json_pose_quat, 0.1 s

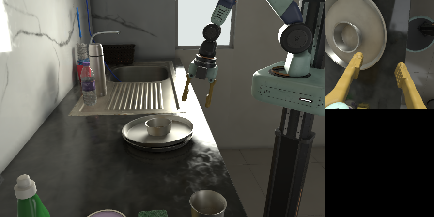R 186 -242 1006, 8 -16 -98, -46 87 -18, 64. Camera 924 298 1340, -68 -64 -37, -68 73 -1
{"arm": {"position": [0.186, -0.242, 1.006], "rotation": [0.022, -0.237, 0.967, -0.087], "gripper": 0.064}}

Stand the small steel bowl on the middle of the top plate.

{"arm": {"position": [0.182, -0.234, 1.012], "rotation": [0.021, -0.237, 0.968, -0.083], "gripper": 0.100}}
